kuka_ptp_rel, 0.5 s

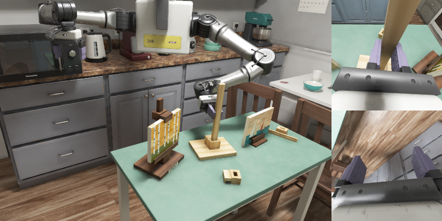R joints 101 58 -91 103 97 -97 45, 510 -330 395, 0 0 -100, 0 -100 0, 94. L joints 62 53 -104 120 -18 -92 112, 510 295 183, 89 37 -26, 38 -92 0, 23. Torso joints 428. Base. Camera 1500 172 654, -90 -9 -43, -11 99 4

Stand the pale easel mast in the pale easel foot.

L: PTP_REL {A1 -1.33, A2 -0.71, A3 -0.10, A4 -1.69, A5 -1.08, A6 0.54, A7 0.93}
L: GRIP(13.2)
